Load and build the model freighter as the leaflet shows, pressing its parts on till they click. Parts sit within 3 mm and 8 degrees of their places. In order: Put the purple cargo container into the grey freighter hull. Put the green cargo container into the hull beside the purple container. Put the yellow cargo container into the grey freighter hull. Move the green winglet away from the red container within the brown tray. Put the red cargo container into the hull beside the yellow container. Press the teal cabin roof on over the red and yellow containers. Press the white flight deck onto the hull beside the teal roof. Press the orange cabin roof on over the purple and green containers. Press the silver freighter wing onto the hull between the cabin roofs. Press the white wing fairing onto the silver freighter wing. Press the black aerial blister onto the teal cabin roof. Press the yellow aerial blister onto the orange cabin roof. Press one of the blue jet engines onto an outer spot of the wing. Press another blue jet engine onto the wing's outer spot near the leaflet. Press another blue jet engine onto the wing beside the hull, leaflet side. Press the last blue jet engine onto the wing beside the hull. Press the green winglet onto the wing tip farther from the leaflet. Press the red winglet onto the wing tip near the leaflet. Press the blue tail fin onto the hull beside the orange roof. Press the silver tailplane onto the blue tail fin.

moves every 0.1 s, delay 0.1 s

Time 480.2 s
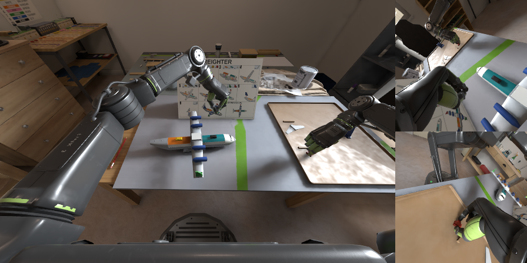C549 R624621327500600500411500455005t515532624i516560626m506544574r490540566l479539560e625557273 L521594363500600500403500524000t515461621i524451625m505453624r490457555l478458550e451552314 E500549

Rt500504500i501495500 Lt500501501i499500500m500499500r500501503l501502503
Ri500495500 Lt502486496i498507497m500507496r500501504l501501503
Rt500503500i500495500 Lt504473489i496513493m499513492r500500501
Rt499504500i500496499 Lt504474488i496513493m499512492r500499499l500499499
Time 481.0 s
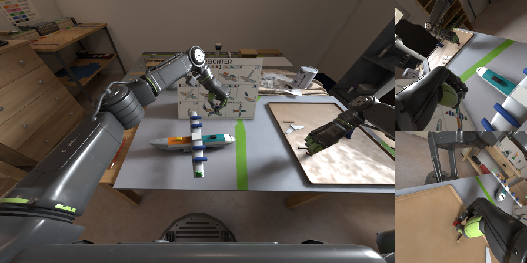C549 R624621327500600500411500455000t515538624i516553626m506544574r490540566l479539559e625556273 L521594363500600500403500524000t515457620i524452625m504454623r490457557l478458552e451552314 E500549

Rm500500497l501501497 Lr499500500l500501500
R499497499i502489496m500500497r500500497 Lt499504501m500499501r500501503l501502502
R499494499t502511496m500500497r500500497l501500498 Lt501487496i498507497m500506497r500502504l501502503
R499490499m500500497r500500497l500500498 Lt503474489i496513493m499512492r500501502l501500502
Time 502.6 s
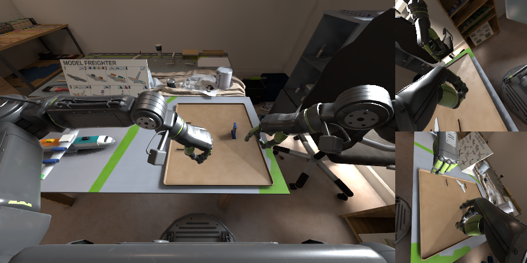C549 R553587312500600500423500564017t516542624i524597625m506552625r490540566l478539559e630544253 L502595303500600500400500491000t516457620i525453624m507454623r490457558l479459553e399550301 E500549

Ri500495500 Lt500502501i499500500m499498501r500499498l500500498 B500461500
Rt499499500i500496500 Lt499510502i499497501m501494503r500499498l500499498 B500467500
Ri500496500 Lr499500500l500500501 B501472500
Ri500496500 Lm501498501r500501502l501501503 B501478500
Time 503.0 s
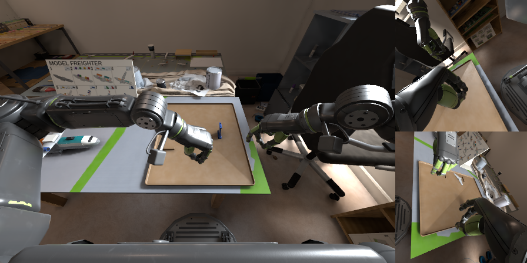C549 R553587313500600500423500564015t515542624i524592626m506551626r490540567l478539559e631544253 L501595303500600500400500491000t515461621i524450625m505451624r490456555l478458550e399550301 E500549

Ri500496500 Lt501490497i498506498m500506497r500502504l501502504 B500483500
Ri500496500 Lt503476491i496512494m500512493r500501502l501501502 B500489500
Ri500496500 Lt504472488i496514493m499513492r500500499l500500499
Ri500495500 Lt503482492i497510495m500508495r500499497
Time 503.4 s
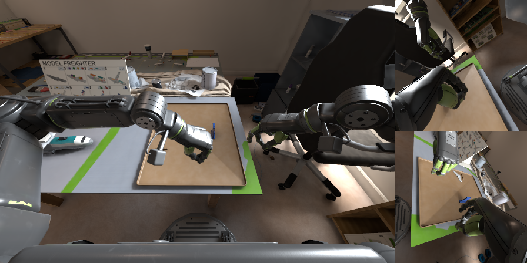C549 R553587313500600500423500564013t515541624i524587626m506551626r490540567l478539559e632544253 L501595303500600500400500491000t515457620i523452624m505454623r490458559l479460553e400550301 E500549

Ri500496500 Lt501492496i500507497m499504498l500499498
Ri500495500 Lt500501500i502504499m499499501r500499498l500499498
Ri500495500 Lt499509502i501499501m500496502r500499498l500499498
Ri500495500 Lt499509502r499500500l500499500
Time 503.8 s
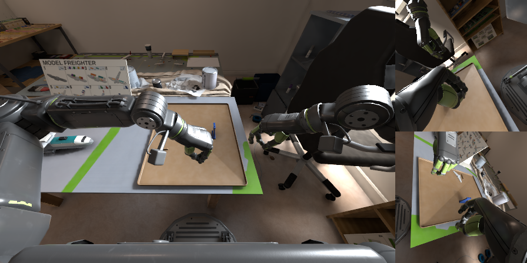C549 R554587312500600500423500564010t515541624i523581626m506551626r490540567l478539559e633544253 L502595303500600500400500491000t516458620i524451625m505454624r490457556l478458551e402550301 E500549

Ri500495500 Lr500501502l501501502
Ri500495500 Lt501493498i499505498m500503498r500501504l501501504
Ri500495500 Lt503479492i497511495m499510494r500501503
Ri500495500 Lt504472487i496514493m499513492r500500501l501500500
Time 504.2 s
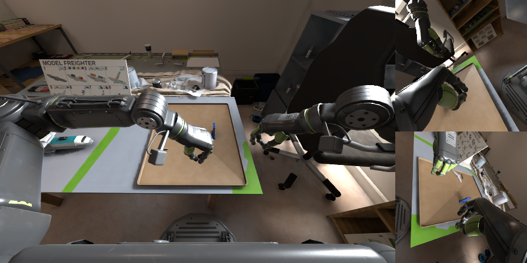C549 R554587312500600500423500564006t515541624i523574626m506551626r490540567l478539559e633545253 L502595303500600500400500491000t515461621i524453625m505453624r490458558l478459553e402550301 E500549

Ri500495500 Lt503479490i496510494m501509494r500500498l500500498
Ri500495500 L501499506t502488494i499506496m501503497r500500499l500500499
Ri500494500 L504499515500501500500t500502500i503497500m500491502r500502503l500500502
Ri500494500 L508499526t499515504i503485503m500483504r500501504l500501504
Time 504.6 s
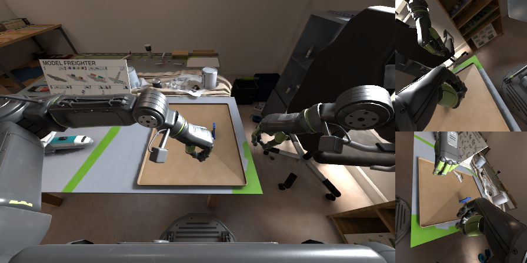C549 R554587313500600500423500564003t515541624i523568626m506551626r490540567l478539559e633545253 L503595305500600500400500491000t516455619i523450625m504455621r490458558l478459552e402550302 E500549

Ri500494500 L512499536500502500500t498518504i502485502m500482504r500501504l501502506
Ri500494500 L515499545501502500500t499514503m501488502
Ri500494500 L517499551501502500500t500505501i500496499r500500502
Ri500494500 L518499553501503500500t500501501i499499499r500500502l500500502e531502514
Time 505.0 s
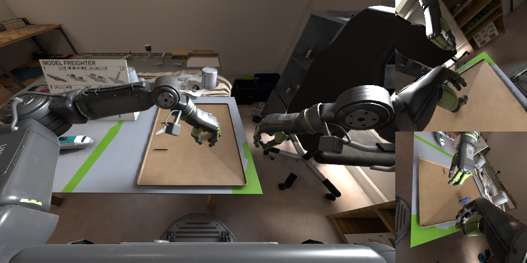C549 R554587312500600500423500564000t515541624i524560626m506551626r490540567l478539559e633545253 L508595323500600500400500494021t514471623i525435627m505436625r490460563l479461558e409552306 E500549

Ri500494500 L518500553501503500500t500500501i499500499r500500502l500500501e534501513
Ri500494500 L518499552501502499500t500499501i499501500r500500502
Rt501508497i499496498m500496498r500500499 L517499551501502499500r500500502
Rt502521491i498491495m499490494r500500497l501500498 L513507540501502500500i500501500
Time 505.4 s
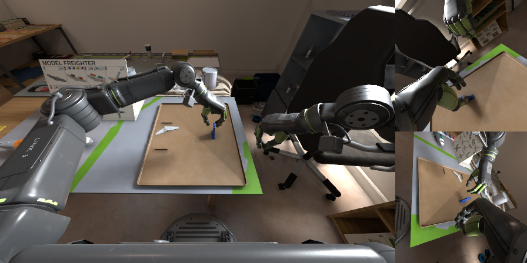C549 R554587312500600500423500564000t515541624i524553626m506551626r490540567l478539559e633544253 L517595346500600499400500499021t514471624i524435626m506436625r490460565l479461560e425553312 E500549

Rt503528487i497488494m499487492 L509516525t501499500
Rt502518493i498492497m499491495r500500497l501501497 L504519512m501501500
Rt501507498i499497499m501496499r500500497 L500517504501500500500
Rt500498500i500499499m501502501r500500497l500500498 L498510500
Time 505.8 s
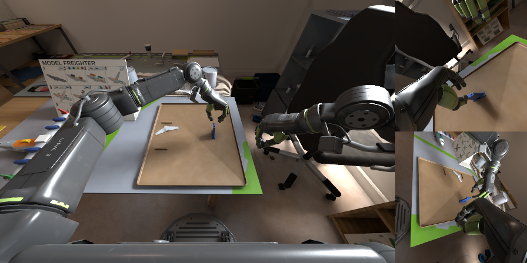C549 R553587312500600500423500564000t516548623i524554625m505547623r490540563l479540556e632544253 L520601356500600500400500500019t515471624i524436626m506436625r490460566l479461560e436557314 E500549

Rt499498500i500499500r500500497l500500498 L499503499
Rl500500498
Rr500501499
hold
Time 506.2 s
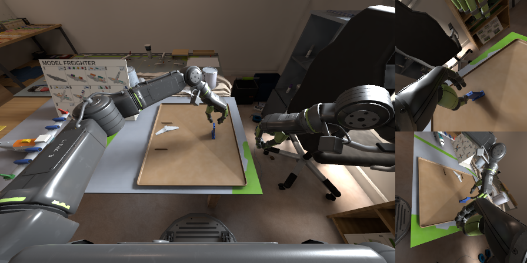C549 R554587312500600500423500564000t516545623i524554626m505549624r490541560l479540554e633544253 L520604356500600500400500501019t515470624i524436626m507436625r490460566l479461560e436559313 E500549

Rl500500501
hold
Rt499500499m500501501
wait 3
L497498499
Ri499498499r500500501
hold
